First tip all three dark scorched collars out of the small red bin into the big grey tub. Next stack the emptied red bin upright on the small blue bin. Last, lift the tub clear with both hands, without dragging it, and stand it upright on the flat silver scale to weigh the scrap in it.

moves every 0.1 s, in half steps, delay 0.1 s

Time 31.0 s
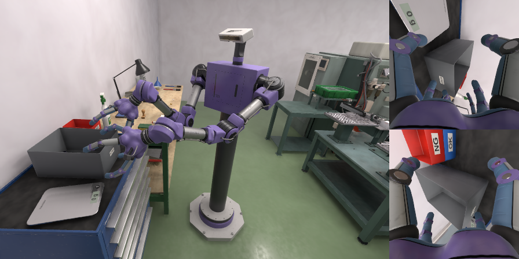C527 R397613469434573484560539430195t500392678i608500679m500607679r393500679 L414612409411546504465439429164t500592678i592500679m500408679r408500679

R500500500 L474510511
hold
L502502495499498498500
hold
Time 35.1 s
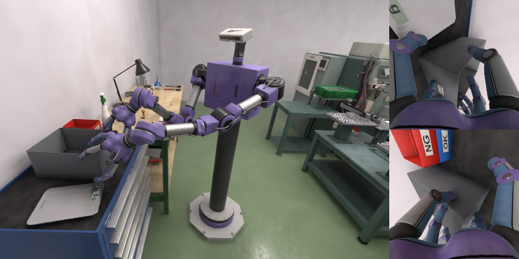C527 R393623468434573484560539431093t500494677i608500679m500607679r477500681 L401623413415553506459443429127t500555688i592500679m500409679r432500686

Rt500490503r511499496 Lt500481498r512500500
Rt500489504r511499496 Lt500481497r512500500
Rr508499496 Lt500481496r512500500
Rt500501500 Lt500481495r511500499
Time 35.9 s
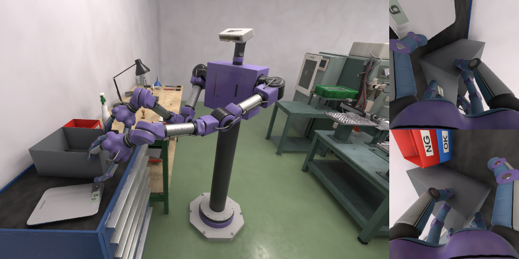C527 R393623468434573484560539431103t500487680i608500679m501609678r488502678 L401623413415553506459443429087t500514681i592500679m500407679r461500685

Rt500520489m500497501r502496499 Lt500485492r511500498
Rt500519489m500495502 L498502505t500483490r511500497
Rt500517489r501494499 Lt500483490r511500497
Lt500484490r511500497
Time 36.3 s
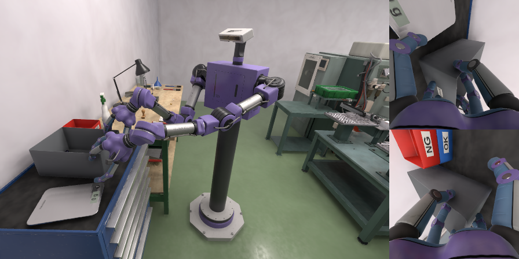C527 R393623469434573484560539431101t500491679i608500679m502612677r487504678 L401622412416553506459443429085t500509679i592500679m500404678r474500682

Lt500486491r510500497
hold
R502498493 L497502510
R502494493 L497498510501500502500t500505502r511500495
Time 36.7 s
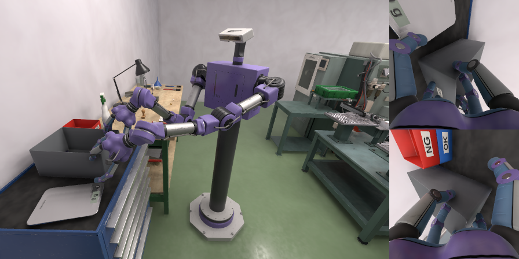C527 R393623469434574484561539431101t500492679i608500679m502612677r487504678 L401622412416554506458443429085t500507677i592500679m500402678r482500680

R502486493 L495488510t500507504
R502474495 L495476510t500508504r509501496
R501462496 L496464508t500501501m498500500r502502500
R501454496 L498456505t500492496m498498500r499502501
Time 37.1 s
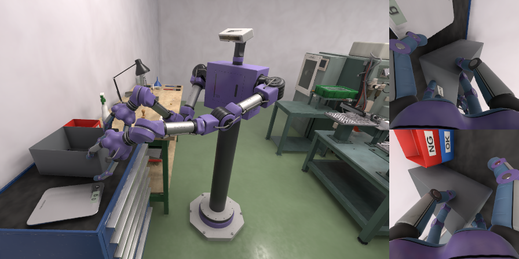C527 R394619468434574484561539431100t500493678i608500679m500612677r486504678 L401619413416554506458443429091t500518683i592500679m501407679r491500676

R501454497 L497454503t500483491m499502500r506500497
R501456497 L498456505
R501462496 L498462505t500492496
R501472496 L498472505t500489495r504503498
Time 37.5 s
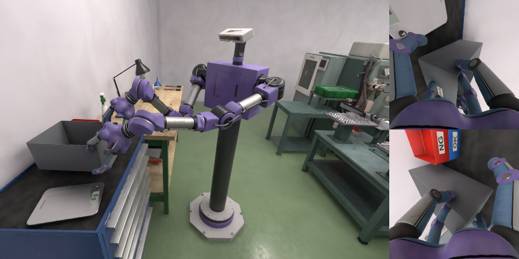C527 R394611469434574484561539431100t500493678i608500679m501612677r486504678 L401611413416553506459443429090t500514681i592500679m501405678r491498676

R501484496 L498484507t500486492
R501492496 Lt500482490
Lt500479487r503503498
Lt500477486m500503501r503504499
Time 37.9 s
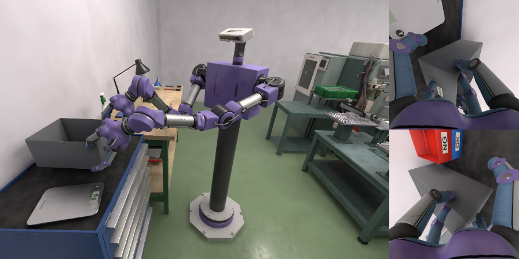C527 R393608469434574484561539431100t500493678i608500679m502612677r486504678 L401608413416553506459443429088t500513680i592500679m501405678r491497676

hold
R500498487498498501500 L499498503501498502500
R498498477498496501500 L504500492501496502500
R494498464498490501500 L509500482499492503500
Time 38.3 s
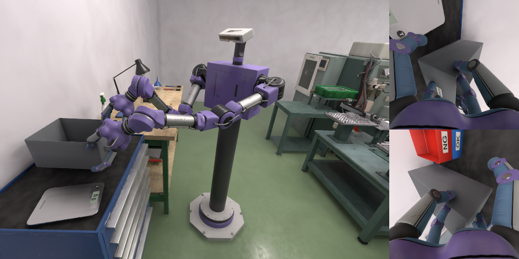C527 R393608468435574483562539432100t500493678i608500679m503612677r486504678 L401608412416553505460443428086t500509679i592500679m501403678r491494676

R491498450499486503500 L514502472499486503500
R486498441497482503500 L517502464501482502500
R487498432496480501500 L520500459501480502500
R485498431496478501500 L519500457499478503500
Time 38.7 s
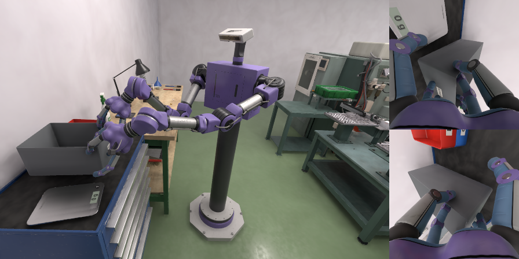C527 R391609458437574477569539439100t500493678i608500679m503612677r486504678 L405608403415553496468443425085t500509679i592500679m501404678r491494677

R484498429497478503500 L517500456499478503500
R485498427497478503500 L515502457499478503500
R485500425497478503500 L515502457499478503500
R483498426494478502500 L513502459499480503500
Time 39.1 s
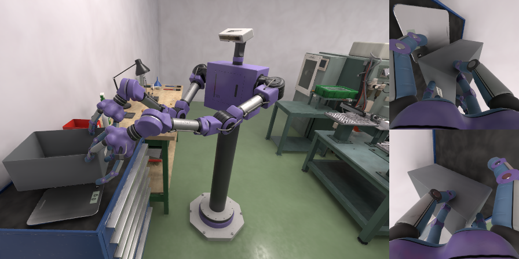C527 R387609445441574467577540450100t500493678i608500679m503612677r486504678 L410609392417552482480442421085t500509678i592500679m501404678r491494677

R483498426494478502500 L511500458499480503500
R485498425497478503500 L509500459499478503500
R484498423497478503500 L509500459499478503500
R483496421494478502500 L507500459499478503500
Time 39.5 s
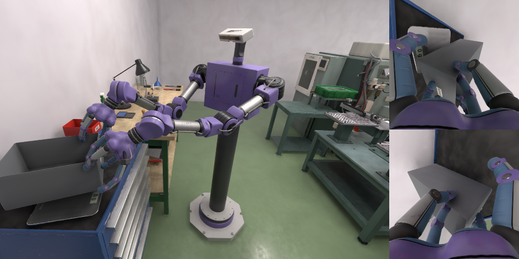C527 R382610430446573458584540463100t500493678i608500679m502612677r486504678 L413609382420552470492441419085t500508678i592500679m502404678r491494677

R483496421494478502500 L507500459499478503500
R486496422494480502500 L506500462499478503500
R487496424494480502500 L504502463499480503500
R488496434496482501500 L500500468499482503500
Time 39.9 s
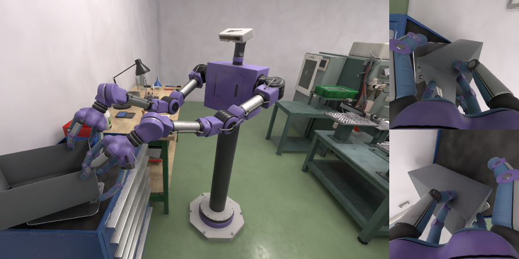C527 R378611415453573450588540475100t500493678i608500679m503612677r486504678 L416610372425551458505441419085t500508678i592500679m502404678r491494677

R492494448496486501500 L498500477499486503500
R498494463496492501500 L499498490499490503500
R504494480496496501500
L493498505
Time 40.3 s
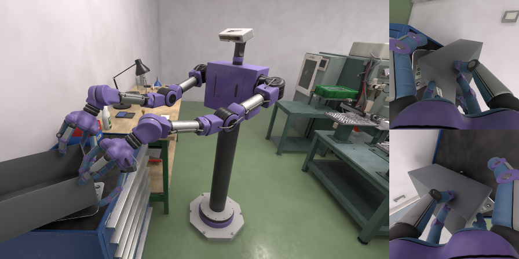C527 R376611406457572446590540482100t500493678i608500679m503612677r486504678 L417610366429551452512441420085t500508678i592500679m502403678r491494677

R506494494
hold
L496500506
R508500493 L496506506
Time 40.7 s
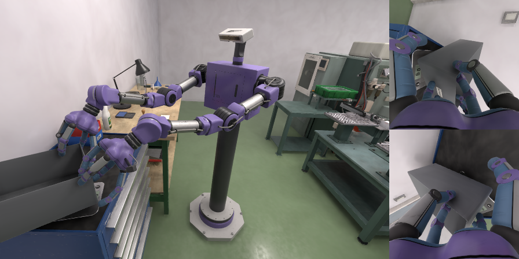C527 R375611406457572445590540482100t500493678i608500679m503612677r486504678 L416610366429551452512441420085t500508678i592500679m502403678r491494677

R508508493 L494512506500500500500
R508516493 L494520506
R508518493500500500500 L494520506500500500500
R508518493 L496524506
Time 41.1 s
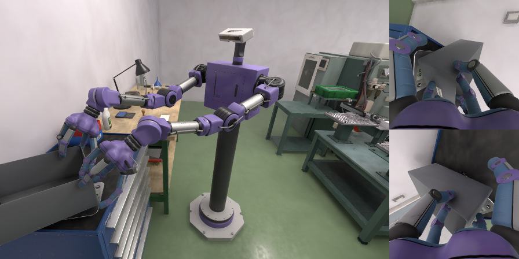C527 R376614406457572445590540483100t500493678i608500679m503612677r486504678 L416613366429552452512441420085t500508678i592500679m502403678r491494677

R507514491499500498500 L496520506502500499500
R506512494499500498500 L496516506
R504506494 L495510504
R503504497500500500500 L497510503
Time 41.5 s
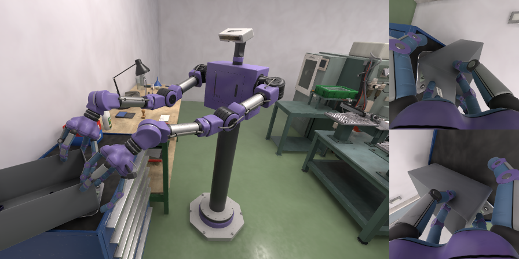C527 R376618406458573446590539483100t500493678i608500679m503612677r486504678 L417617366430553453511442419085t500508678i592500679m501404678r491493677

R503502497 L498510501
R502500495 Lt500503501
L498510501502498499500t500505502
Lt500506502
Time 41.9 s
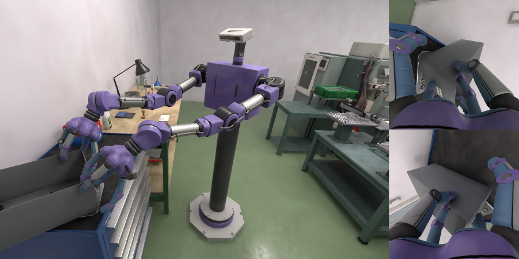C527 R376618406458573447590539483098t500494677i608500679m501612677r486505678 L416617366429553453511442419086t500511679i592500679m502405678r490495677

Lt500501500m499500500r506503497
Lt500495498m498499500r507501496
Lt500509499m500497501r493500501
Lt500509500m501498501
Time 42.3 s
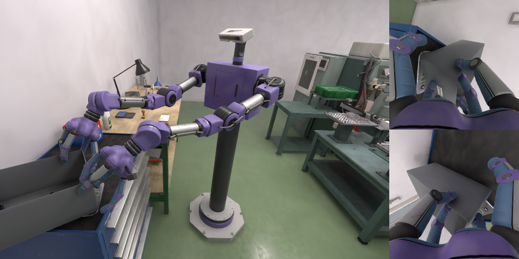C527 R376618406458573446590539483096t500496676i608500679m501612677r485505678 L416618366430553452512443419089t500515681i592500679m501406679r490499678

Lt500511501m501498501r493500501
L500498500t500516503m500495500r493500500
Lt500516503m499494500r493501500
Lt500517502m498494499r491501501
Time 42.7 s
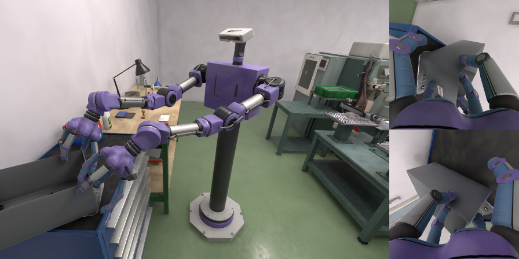C527 R376618406458573446591539483095t500497676i608500679m501612678r485506678 L416618366430553452512443419112t500533682i592500679m502401680r481499678

Lt500517501m499496499r489501503
Lt500518501r488500504
Lt500519500r487500503
Lt500519499r488500502
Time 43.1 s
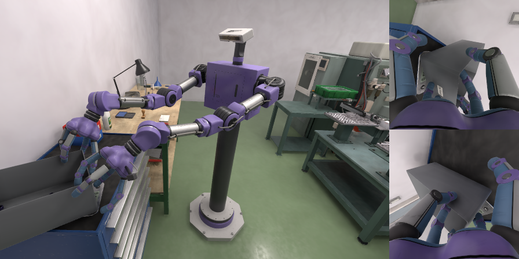C527 R376618406458573446591539483095t500497675i608500679m501611678r484506678 L416618366430553452512443419139t500555684i592500679m500396679r468500681

Lt500519499r489500502
Rt500490505 Lt500519498r488500502
Rt500484507 Lt500519497r488500501
Rt500489503m500507497r493501501 Lt500516496r489500501
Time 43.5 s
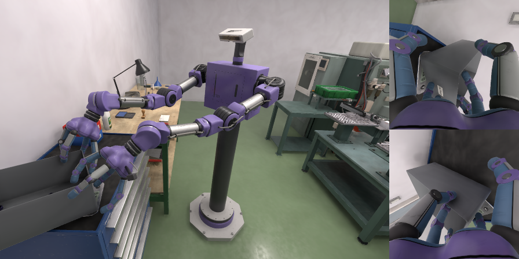C527 R376618406458573446590539483097t500492678i608500679m501609679r484503679 L416618366430553452512443419165t500581683i592500679m500396679r454500684

R500500500t500491500m499513494 Lr489500500
Rt500491499m500509496r492504501 Lr489500500
Rt500488502m500502500r491499502 Lr489500499
Rt500484503m500498501r491496502 Lr489500499
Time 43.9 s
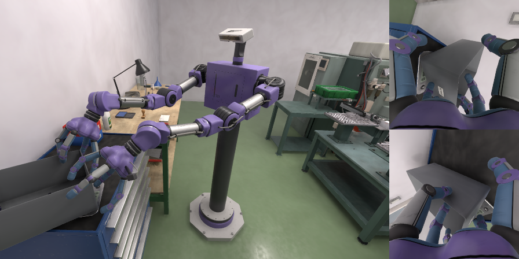C527 R376618406458573446590539483121t500478680i608500679m501618674r477505680 L416618366430553452512443419177t500593679i592500679m500396679r440500684

Rt500483503m499498501r490496502 Lt500499500r488500499
Rt500483503r490497502 Lr488500499
Rt500482502r490499501 Lr488500499
Rt500482501r489499501 Lr488500498
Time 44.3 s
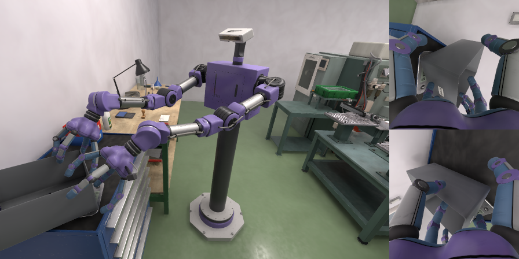C527 R376618406458573446590539483141t500456684i608500679m500616676r465501682 L416618366430553452512443419176t500592679i592500679m500396679r426500683

Rt500482500r489500501 Lr489500498
Rt500482499r488500501 Lr489500497
Rt500482498r488500501 Lr491500498
Rt500482498r488500501 Lr494500498
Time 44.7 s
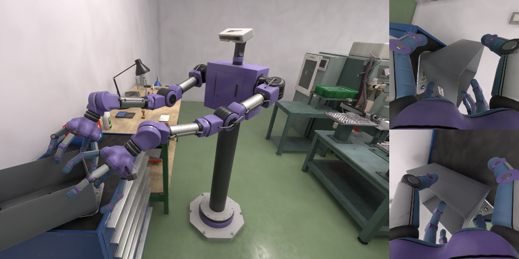C527 R376618406458573446590539483165t500432684i608500679m500616676r451500683 L416618366430553452512443419176t500592679i592500679m500396679r412500680

Rt500482496r488500500
R503496501t500484496r488500500 L503496501
R508490504t500491497r489500499 L506490506
R511480509r488500499 L511480509
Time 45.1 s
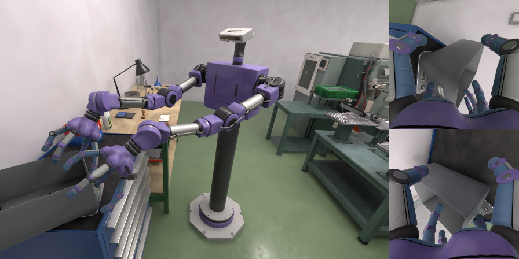C527 R376618406458573446590539483187t500410680i608500679m500616676r437500684 L417618366430553452512443419176t500592679i592500679m500396679r408500679

R515466514r488500499 L517468511
R516452516r488500498 L518450511
R518436515r489500498 L521436512
R516422516r489500498 L520422510
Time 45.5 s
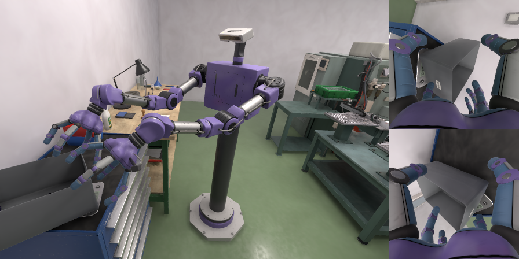C527 R379610409458573446590539483189t500408679i608500679m500616676r422500682 L420609369430553452512443419177t500592679i592500679m500396679r408500679

R514412516r488500497 L522414507
R512408517r490500498 L519408506
R512410515 L518412504
R509424514 L516424505
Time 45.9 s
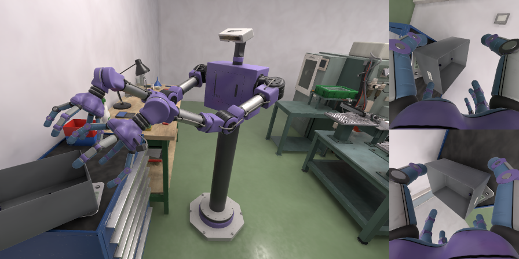C527 R383592412458573446590540483189t500408679i608500679m500616676r409500679 L424592370430553452512443419177t500592679i592500679m500396679r408500679

R505442509 L511440502
R504464505 L507464502
R503482501t500501500 L503484501
R501496502
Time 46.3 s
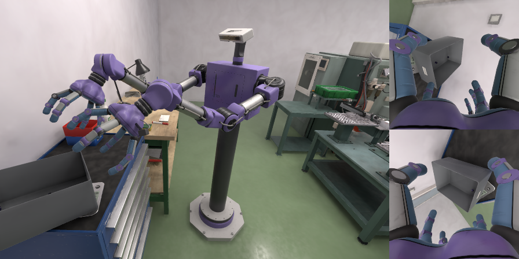C527 R384581414458573446590539483189t500408679i608500679m500616676r408500679 L427581371430553452512443419177t500592679i592500679m500396679r408500679

Rt500501500
hold
hold
hold
